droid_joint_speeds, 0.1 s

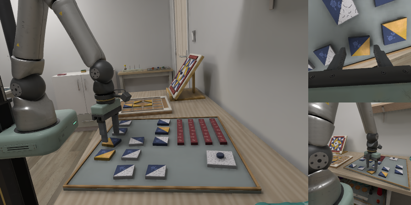R joints 18 16 -3 137 2 26 1, 354 -119 46, 0 0 -100, -41 -91 0, 62. Torso joints 471. Base. Camera 502 -781 337, 2 96 -27, 100 -4 -7

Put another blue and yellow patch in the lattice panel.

[0.00, 0.21, 0.03, 0.01, 0.02, -0.21, 0.01, 0.44, -0.001, 0.000, 0.000, 0.00]
